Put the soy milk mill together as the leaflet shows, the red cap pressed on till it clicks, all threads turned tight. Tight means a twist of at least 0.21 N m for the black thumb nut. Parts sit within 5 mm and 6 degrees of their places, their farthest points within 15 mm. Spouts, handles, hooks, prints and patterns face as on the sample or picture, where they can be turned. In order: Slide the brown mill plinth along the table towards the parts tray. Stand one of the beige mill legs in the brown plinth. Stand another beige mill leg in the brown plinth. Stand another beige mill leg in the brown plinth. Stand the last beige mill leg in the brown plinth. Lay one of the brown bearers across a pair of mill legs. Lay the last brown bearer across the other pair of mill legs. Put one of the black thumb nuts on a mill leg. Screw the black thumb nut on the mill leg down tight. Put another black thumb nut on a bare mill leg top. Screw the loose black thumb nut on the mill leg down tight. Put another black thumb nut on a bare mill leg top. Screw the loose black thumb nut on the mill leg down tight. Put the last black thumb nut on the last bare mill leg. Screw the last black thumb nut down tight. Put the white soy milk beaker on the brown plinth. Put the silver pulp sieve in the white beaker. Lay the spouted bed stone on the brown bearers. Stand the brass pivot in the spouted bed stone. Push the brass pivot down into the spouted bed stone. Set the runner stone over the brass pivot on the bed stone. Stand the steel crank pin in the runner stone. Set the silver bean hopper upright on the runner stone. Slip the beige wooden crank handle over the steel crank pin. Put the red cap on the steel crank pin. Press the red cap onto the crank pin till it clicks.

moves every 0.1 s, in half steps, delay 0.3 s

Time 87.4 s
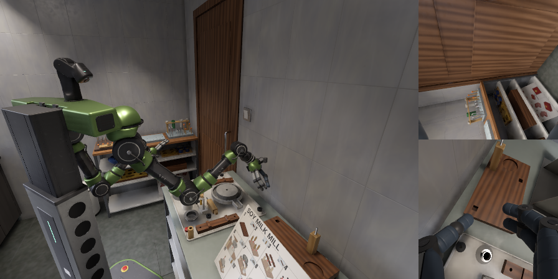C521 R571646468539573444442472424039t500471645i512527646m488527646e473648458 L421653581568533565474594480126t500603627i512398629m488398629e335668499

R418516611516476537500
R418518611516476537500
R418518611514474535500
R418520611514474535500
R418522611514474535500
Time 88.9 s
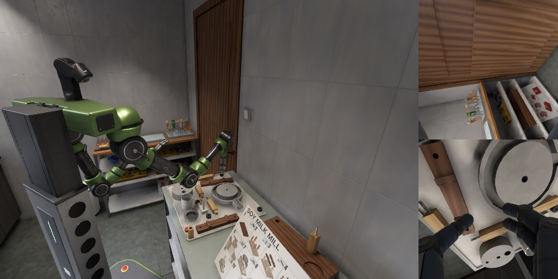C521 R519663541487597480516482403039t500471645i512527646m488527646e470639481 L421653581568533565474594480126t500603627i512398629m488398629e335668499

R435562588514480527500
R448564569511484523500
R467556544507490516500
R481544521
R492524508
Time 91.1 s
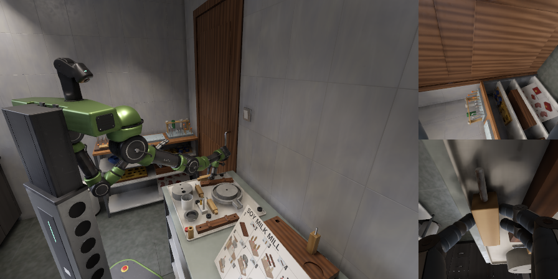C521 R502692565465593487536500407029t500476646i512522646m488523646e471628492 L421652581568533565474594480126t500603627i512398629m488398629e335668499

Rt500529485i500479491m500479491
Rt500536479i500473488m500474488
Ri500475489
R500492494t500535481i500474489m500474489
R500482494
R500466494
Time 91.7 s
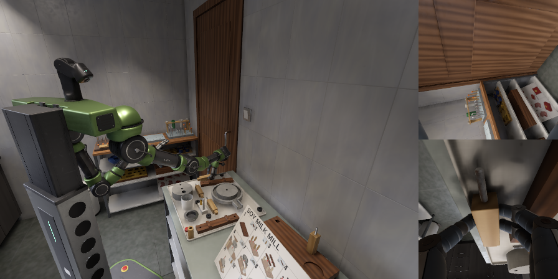C521 R502692566465593487536500407023t500479644i512519646m488519646e471628492 L420653581568533565474594480126t500603627i512398629m488398629e335668499

R500452494t500533482i500473488
R503440488500502498500
R512430465498506492500
R524428436493512484500
R539432408491518477500
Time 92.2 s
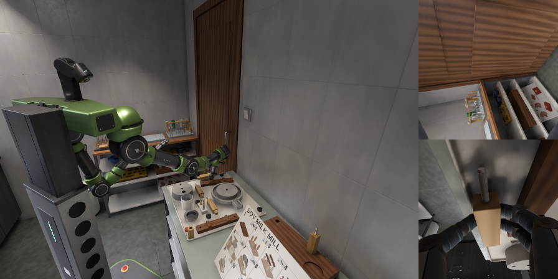C521 R502687565465593487535500406023t500480644i512520646m488520646e470630491 L421652580569533565474594480126t500603627i512398629m488398629e335668499

R547442389488522471500
R551452379486522469500
R553462375486524467500
R555468375486524467500
R555472373486524467500
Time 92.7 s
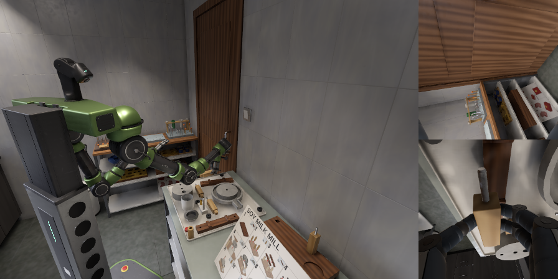C521 R511672546480597485522490403023t500480644i512520646m488520646e467642480 L421652580569533565474594480126t500603627i512398629m488398629e335668499

R557476372484524467500
R556478370484524467500t500532483i500472487m500472487
R557480372486526467500
R556482370486526467500
R557486372486526465500
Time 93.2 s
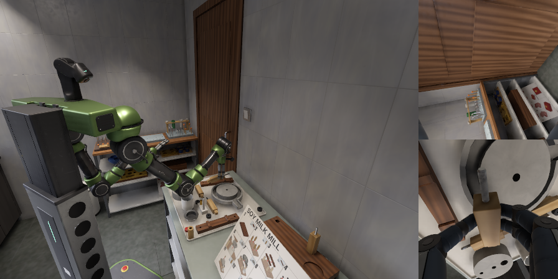C521 R522667522498598478503478402023t500480644i512520646m488520646e464650468 L421652581569533565474594480126t500603627i512398629m488398629e335668499

R557486372484524465500
R555488373484524465500
R555488373486524465500
R557490372486524465500
R557492372486524465500
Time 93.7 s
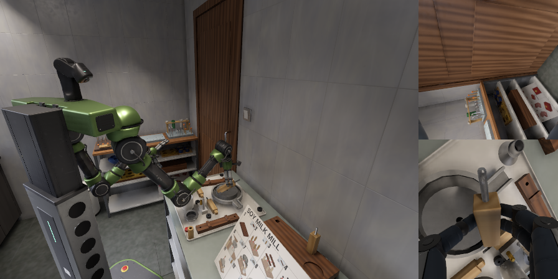C521 R537664491519592466476471407023t500480644i512520646m488520646e460656458 L421652580569533565474594480126t500603627i512398629m488398629e336668499

R557494372486526467500
R557494372486526465500
R557494372486526465500
R557496372486524465500
R557496374486524465500
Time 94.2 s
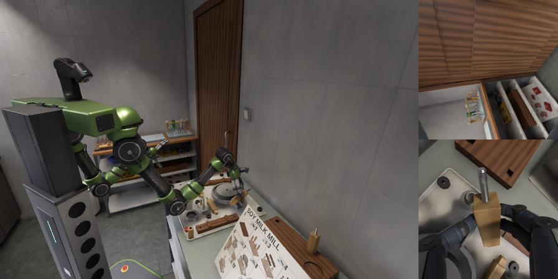C521 R549662464533582453452472417023t500480644i512520646m488520646e457660449 L421652580569533565474594480126t500603627i512398629m488398629e336668499

R557498374486524465500
R557500374486524465500
R557500372486524465500
R557502372486524465500
R559504372486526465500
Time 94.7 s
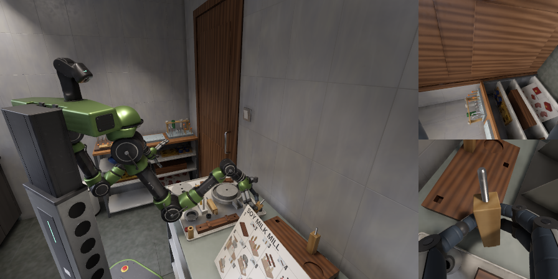C521 R562661436542567438431479431023t500480644i512520646m488520646e453662441 L421652580569533565474594480126t500603627i512398629m488398629e336668500

R559506374486526465500
R557508378486524465500t500532484
R553510387488522469500
R546512401488518473500
R536512426493514478500
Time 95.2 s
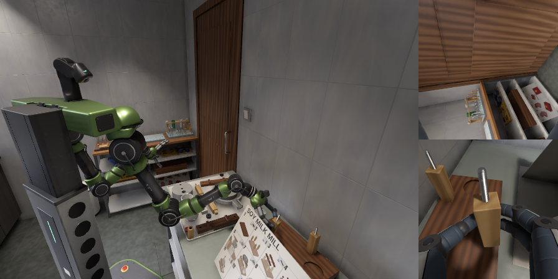C521 R574662411543551425417490445023t500480644i512520646m488520646e455662436 L421652580569533565474594480126t500603627i512398629m488398629e336668500

R521514453495508484500
R511508477
hold
hold
R498496498
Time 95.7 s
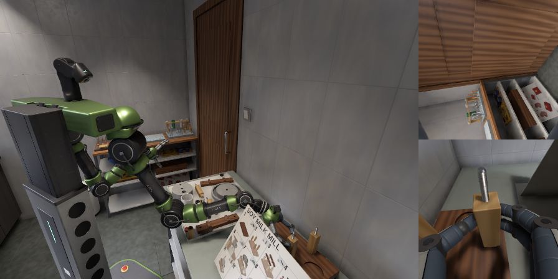C521 R582665393541539418410502456023t500480644i512520646m488520646e458661433 L421652580568533565473594480126t500603627i512398629m488398629e336668500

hold
R498498498498502500500
R496500500498506502500
R496504502496508502500
R496512502498508502500
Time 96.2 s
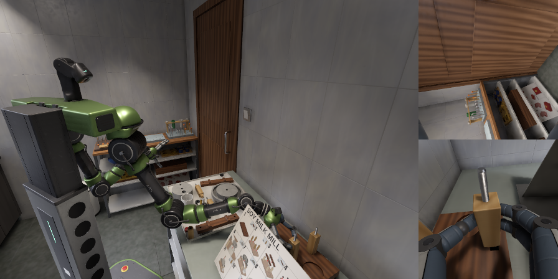C521 R583665393542538417410502456023t500480644i512520646m488520646e459661433 L421652580568533565474594480126t500603627i512398629m488398629e336668500

R496520502498506502500
R496526502
R496528500
R498530498t500531485i500471486
R498538496
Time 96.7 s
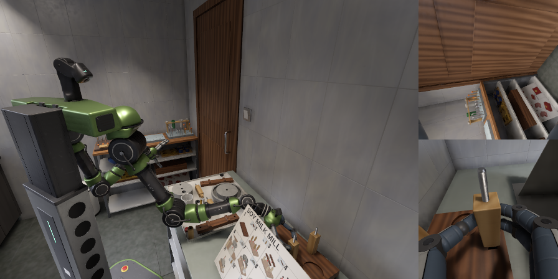C521 R582668393537537415408500460023t500480644i512520646m488520646e460660434 L421653580568533565474594480126t500603627i512398629m488398629e336668500

R500546494
R500552494
R500552494
R498546496
R498542496t500533482i500473488m500473488
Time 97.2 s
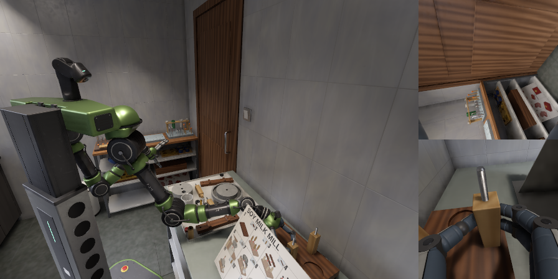C521 R582673393537536414408500460023t500480644i512520646m488520646e460660434 L420653581569533565474594480126t500603627i512398629m488398629e336667500

hold
hold
R500522494
R498512494
R498504494
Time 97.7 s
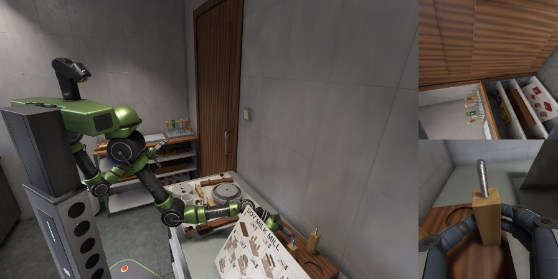C521 R582675393537535414408501460023t500480643i512520646m488521646e460660434 L420653581569533565474594480126t500603627i512398629m488398629e336667500

R498498494t500525488i500479492m500479492
Rt500509497i500492498m500493498
R498498496t500499500i500501500m500501500
Rt500498500i500502500m500502500
Rt500497500i500503500m500503500
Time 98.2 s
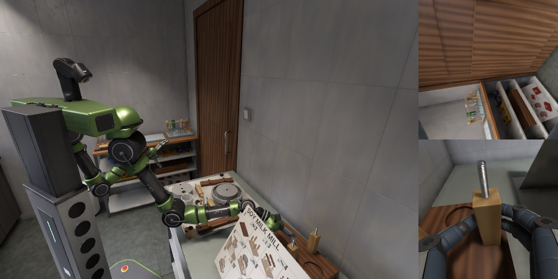C521 R582674393537537415408500461024t500480643i512521646m488521646e459660433 L421653581568533565474594480126t500603627i512398629m488398629e336668500

Rt500496500i500503500m500503500
Rt500493501i500506500m500505500
hold
hold
Rt500498501m500502500
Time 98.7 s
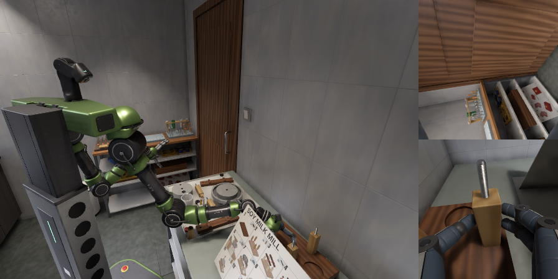C521 R582675392537537415408500460036t500473644i512526646m488526646e459660433 L421652580568533565474594480126t500603627i512398629m488398629e336668500

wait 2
R498494498 L498496498
R498482500e504484500 L498484498e500484500
R498464500e504466500 L498466500e500466500
R498446500e504450500 L496448500e502450502
R496434498e504446500 L496436500e506446506
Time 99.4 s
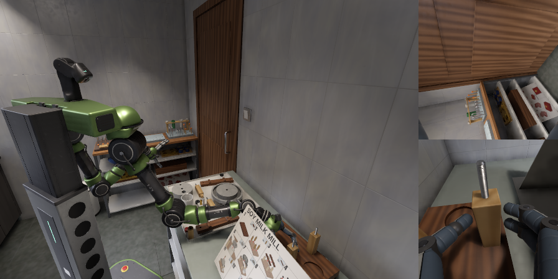C521 R582674392537537415408500460042t500470645i512529646m488529646e459660433 L421652580568533565473594480126t500603627i512398629m488398629e336667500

R496434498e504446500 L496436498e506446506
R498438498e504446500 L498440498e504446504
R498446498e502446500 L498446498e502446502
R498448498e502446500 L498446500e502446500
R496448500e502446500 L498448500e500446500
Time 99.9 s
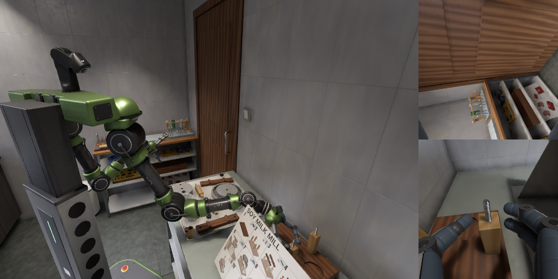C521 R582661393537537415408500460042t500470645i512529646m488529646e460649433 L420640580568533565473594480126t500603627i512398629m488398629e336656500

R496452500e502446500 L498454500e498448496
R496466500e502454500 L496468498e494458494
L496484498
hold
hold
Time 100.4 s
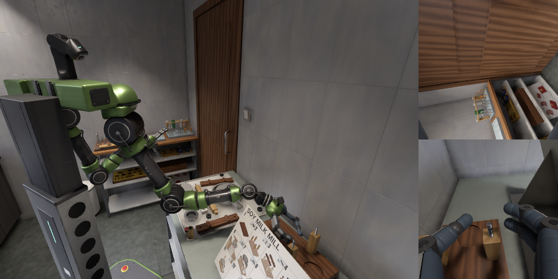C521 R582651393537537415408500460042t500470645i512529646m488529646e459638433 L421629581568533565474594480126t500603627i512398629m488398629e336645500

L498498500
hold
hold
R491488513
R486478527
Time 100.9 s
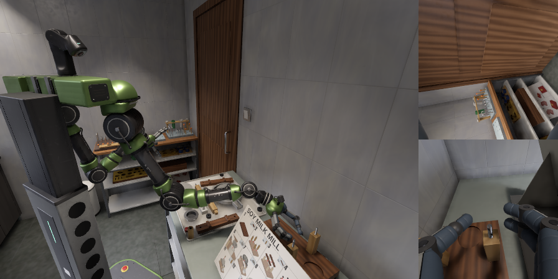C521 R582651393537537415408500460042t500470645i512529646m488529646e459637433 L421629581568533565474594480126t500603627i512398629m488398629e336644500

R475466550
R470460564498500502500
R468466568488494507500t500506499i500496500m500496500
R468478564475488516500t500501500i500499500m500499500
R470492562459478522500t500509498i500493499m500493499
R470498564448472529500t500498500i500501500m500501500
